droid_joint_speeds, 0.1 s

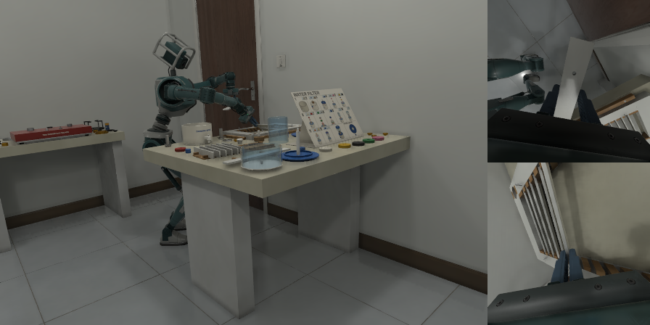R joints 84 45 -99 107 -130 41 -47, 555 -100 798, 59 40 -70, -55 -44 -71, 5. L joints 102 52 -88 115 101 -97 -34, 400 201 912, 0 0 -100, 99 -14 0, 35. Torso joints 261. Base. Camera 447 -2347 1055, 1 97 -22, 100 -2 -6

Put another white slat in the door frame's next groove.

[-0.03, -0.05, 0.00, -0.06, -0.02, -0.02, 0.00, 1.00, 0.00, 0.00, 0.00, 0.00, 0.00, 0.00, 0.00, 1.00, 0.000, 0.000, 0.000, 0.00]
